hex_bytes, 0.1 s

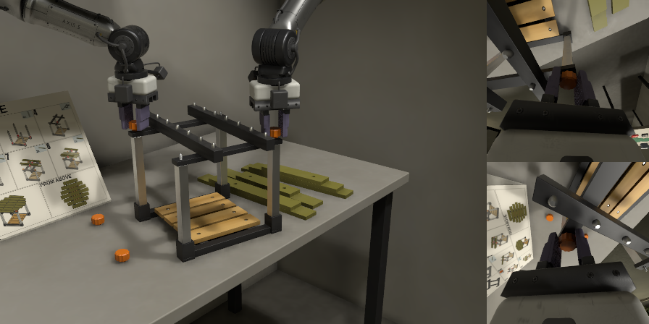R -243 341 1185, 0 100 0, 95 0 -32, 27. L 61 341 1121, 0 100 0, 98 0 20, 26. Base. Camera 1317, 0 35 94, 100 1 0

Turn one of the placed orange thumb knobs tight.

7FC7FE800802803AB3CF68008008008007FCAB0CDD800800800
